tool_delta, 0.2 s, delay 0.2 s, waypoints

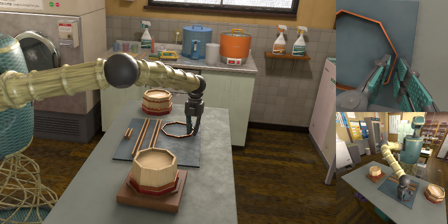R 148 695 1369, 0 100 0, 94 0 -35, 18. Camera 724, 2 40 91, 100 -4 0

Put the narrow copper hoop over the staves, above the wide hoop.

R500500500500500499482
